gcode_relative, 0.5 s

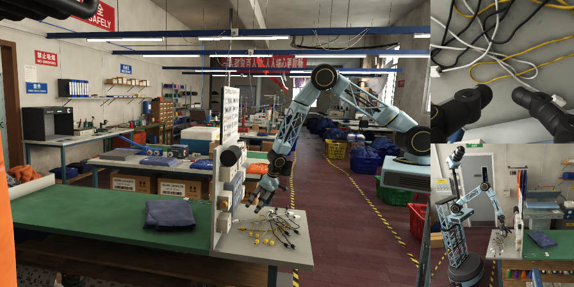R 723 97 123, 24 -17 -96, 24 96 -11, 22, tips 0 -24 176, 30 124 157, 0 21 178, -30 125 157. Base. Camera 139 1655 702, 50 -85 -15, -86 -51 3

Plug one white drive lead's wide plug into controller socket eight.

G91 G1 X-18.1 Y-36.0 Z-36.8 A-6.8 B4.3 C-39.6 S21.7
